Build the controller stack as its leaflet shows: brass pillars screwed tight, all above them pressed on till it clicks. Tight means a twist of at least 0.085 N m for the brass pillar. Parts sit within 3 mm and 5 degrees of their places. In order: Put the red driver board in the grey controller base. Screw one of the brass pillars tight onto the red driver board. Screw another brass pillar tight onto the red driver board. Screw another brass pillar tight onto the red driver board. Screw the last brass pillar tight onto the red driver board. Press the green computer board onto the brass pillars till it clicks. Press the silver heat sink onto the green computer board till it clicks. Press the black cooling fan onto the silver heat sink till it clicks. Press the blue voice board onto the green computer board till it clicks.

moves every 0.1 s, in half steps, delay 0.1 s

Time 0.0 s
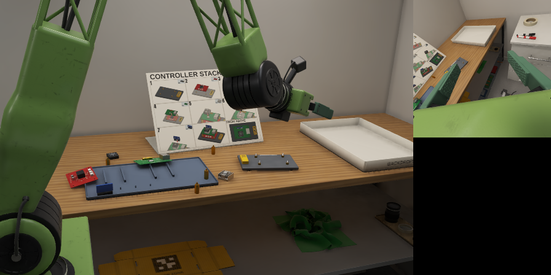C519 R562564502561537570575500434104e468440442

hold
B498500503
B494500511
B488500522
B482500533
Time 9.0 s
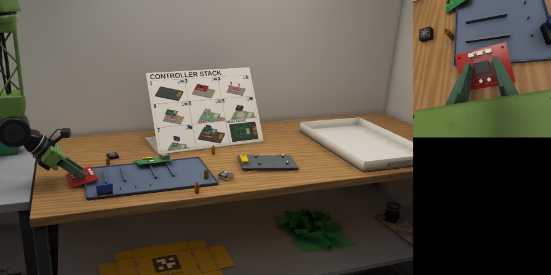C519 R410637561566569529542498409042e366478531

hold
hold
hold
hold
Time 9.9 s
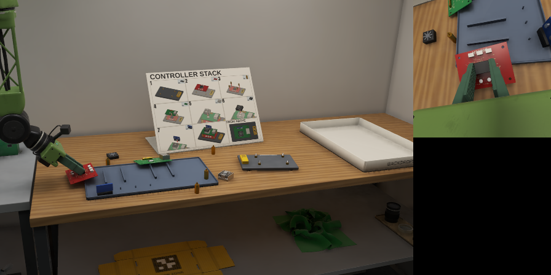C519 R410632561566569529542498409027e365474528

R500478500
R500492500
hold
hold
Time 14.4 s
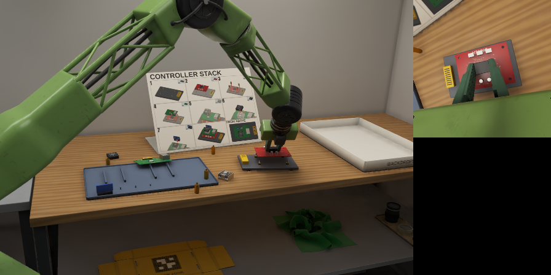C519 R558628600496581559600500507027e490503510

hold
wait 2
R498500500
R496500499
hold
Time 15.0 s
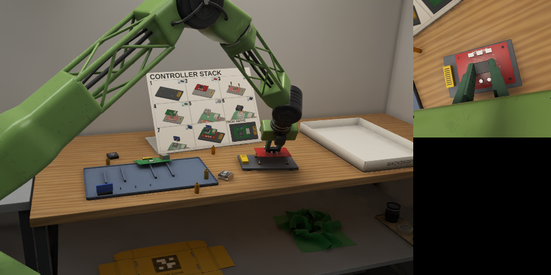C519 R558629600495581559600500507027e490503510

hold
hold
R498506500500498500500
R496514499
R496516499
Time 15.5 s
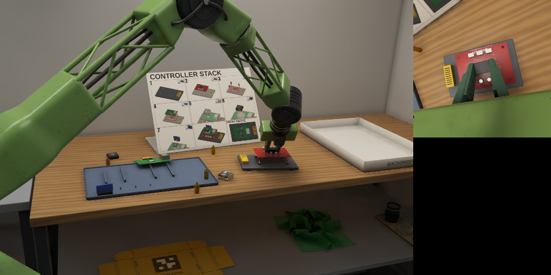C519 R557630600495581559600500508027e490503510

R498514500
R500514500
R500516500500500502500
R500514498
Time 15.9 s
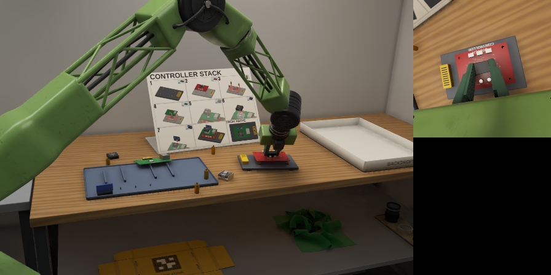C519 R557633600495581559600500508027e491505511

R500520500
hold
hold
R500508500
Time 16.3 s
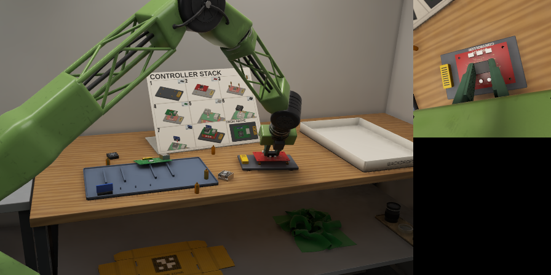C519 R557633600495581559600500508027e491505511

R500494500
R500484500
R500476500500500500500
R500482500
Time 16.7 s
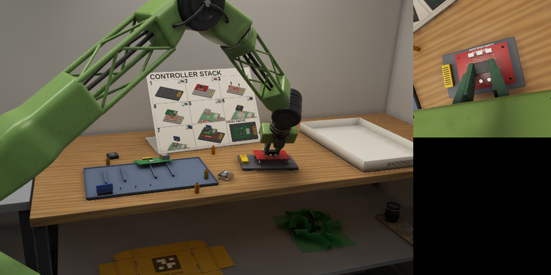C519 R557630600494581558600501508027e491504510

hold
hold
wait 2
R502512500
R502524500502500500500
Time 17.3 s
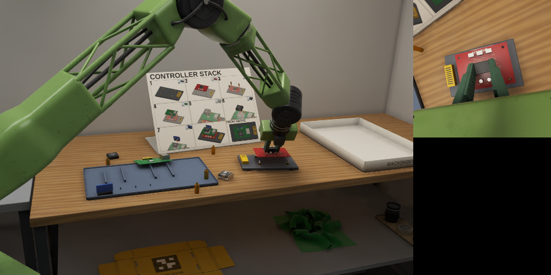C519 R557629600494581559600501508027e490503510

R502524500
R502516498
R500514500
R500516500
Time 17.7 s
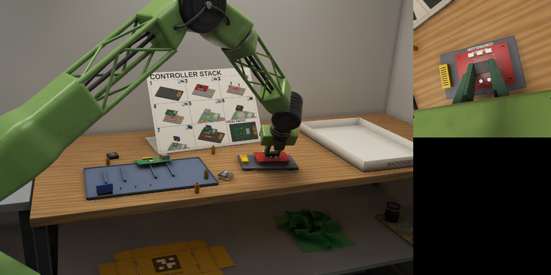C519 R557633600494580559600501508027e492506510

hold
hold
hold
R500504500500500500514
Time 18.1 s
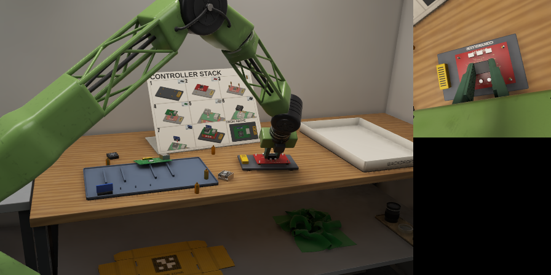C519 R557635600494580559600501508027e492507511

R500504500500500500511
hold
R502504502
R500490498502504500500
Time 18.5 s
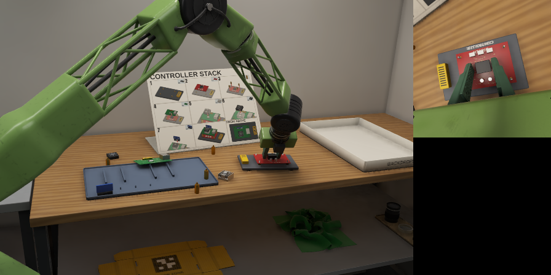C519 R557635600494580559600501508037e492506511

R497464493504508501500
R487452495506518499500
R472466506509530498500
R462486514507538495500
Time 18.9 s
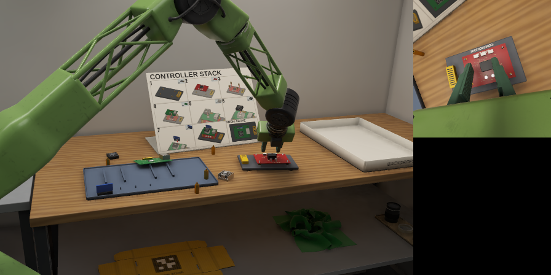C519 R555628599501578563600500498038e489501509

R462494516503540495500
R464498517497540495500
R459500520493542496500
R450500522486548497500
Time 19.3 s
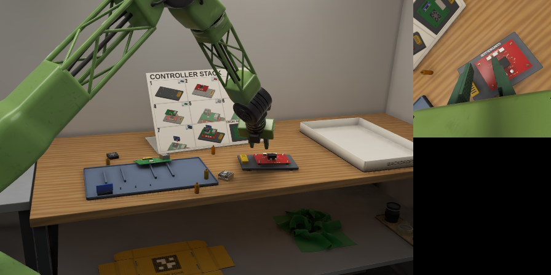C519 R547626603523577560595497468038e477492512

R439502526482556498500
R433502529480562500500
R437500526479558502500
R447502519483548505500
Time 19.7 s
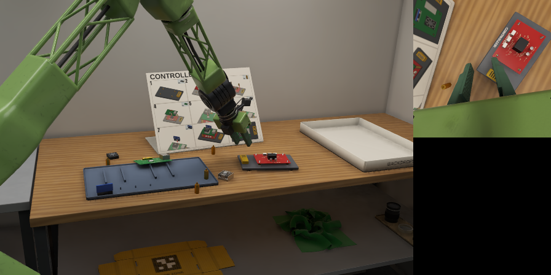C519 R534627608543583536573491433038e460488524

R455502517486536509500
R464500515489532514500
R462500516488532518500
R457502518489532524500
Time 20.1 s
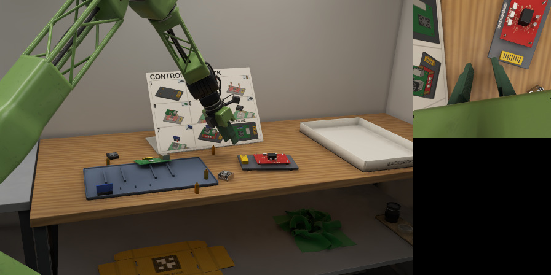C519 R524627612543589514552488416038e451490533

R457502518491532531500
R457504518494530538500
R455506519497528542500
R459508518500524541500
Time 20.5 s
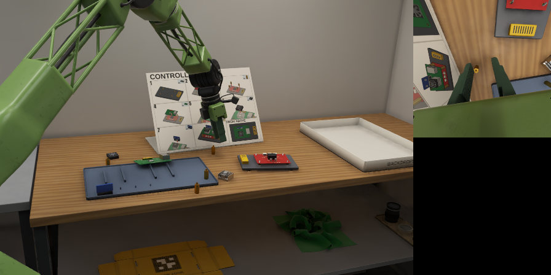C519 R515627616521598501533493406038e451495538

R471516512501518533500
R484522507502510521500
R495512503
hold
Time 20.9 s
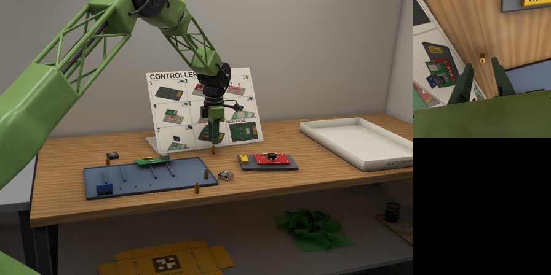C519 R509631618501600500523500403038e455500540

hold
hold
hold
R502524498500500500489
R502548498
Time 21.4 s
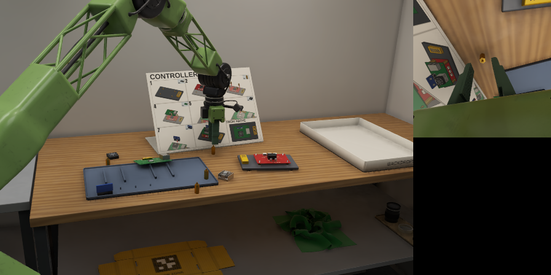C519 R509631618501600500523500403038e455501540

R502552498
R500538500
R500520500
hold
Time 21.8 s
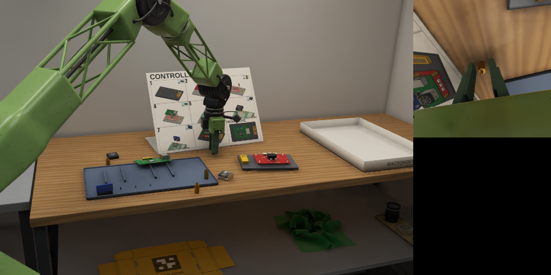C519 R509641618500600500523500403027e458506543

hold
R500500500
hold
R500500500500500500480
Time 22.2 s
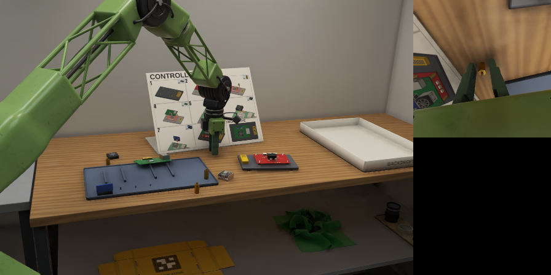C519 R509641618500600500523500403027e458506543

hold
hold
hold
hold
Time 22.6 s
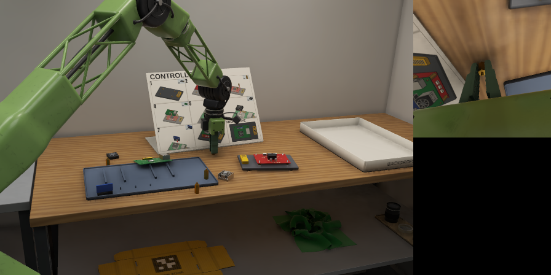C519 R509641618500600500523500403013e458506543

hold
R500486500
R502464500
R522448494500496500500
R553450489500492502500
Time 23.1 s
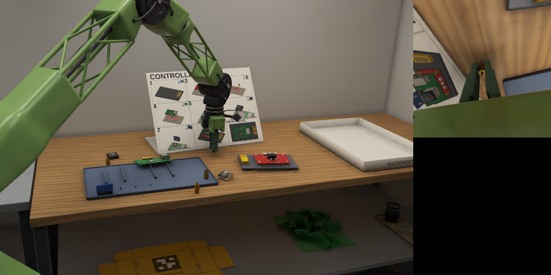C519 R509637618501600500523500403012e457504542

R583464483500488502500
R602480481498486502500
R608492480498484502500
R609496478500484500500
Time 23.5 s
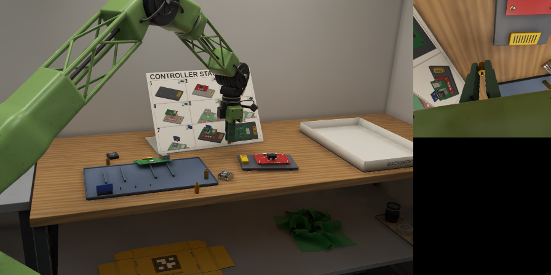C519 R526629615499600499531499405012e465506537

R609494476502484500500
R609494478502484500500
R607498480502484498500
R600498480502484498500
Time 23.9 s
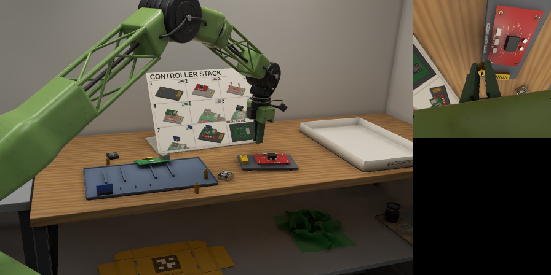C519 R550628610498600499543500410012e480516534

R581504483500488498500
R553518489500492498500
R526518495
R511508498500498498500
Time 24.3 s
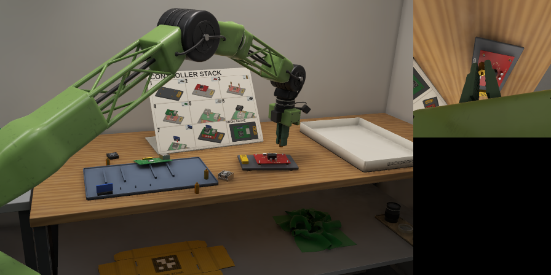C519 R568629606499600500552501414012e490526531

hold
hold
hold
hold
R500512500
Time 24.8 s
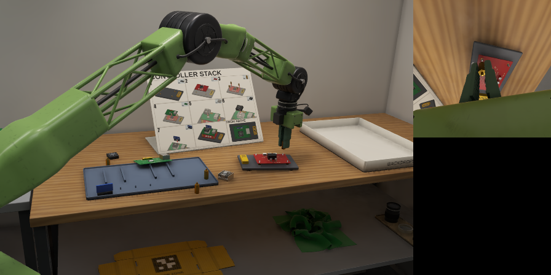C519 R569630606500600500552500415012e490527531

R500524500
R500524500498500500500
R500514500
R500510500
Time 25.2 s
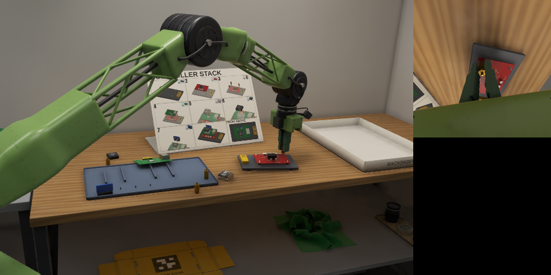C519 R569634606500600500552500415012e491528532

R500510500
R500506500
hold
hold
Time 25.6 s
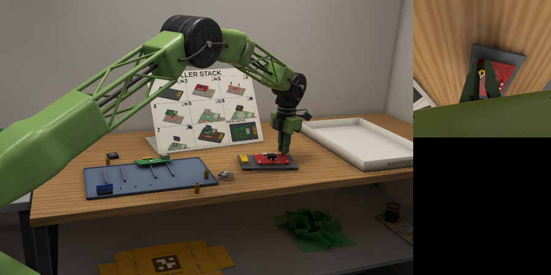C519 R569635606500600499552499415012e491529532

R498506500
R498506500500502500500
R496506499500508502500
R498506500500516500500
R498506500500542500500
R498506500500568500500
